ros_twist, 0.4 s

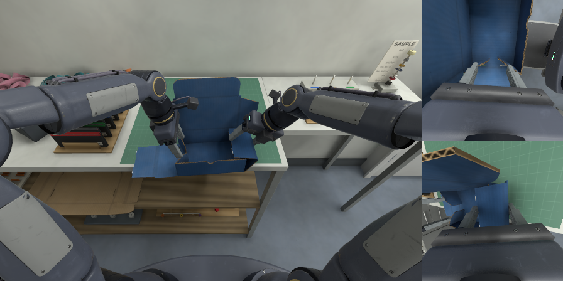R 477 -103 889, 22 49 -84, 6 -87 -49, 68. L 451 97 896, 3 -22 -98, -100 -2 -3, 65. Base. Head 0 49. Camera 48 -1 1378, 66 0 -75, 0 -100 0

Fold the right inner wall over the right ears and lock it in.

right_twist: {linear: {x: 0.001, y: 0.037, z: 0.003}, angular: {x: -0.02, y: 0.00, z: 0.00}}
right_gripper: {position: 0.063}
left_twist: {linear: {x: 0.001, y: 0.000, z: 0.000}, angular: {x: 0.00, y: 0.00, z: 0.00}}
left_gripper: {position: 0.066}
cmd_vel: {linear: {x: 0.000, y: 0.000}, angular: {z: 0.000}}
head: {pan: 0.00, tilt: 0.00}
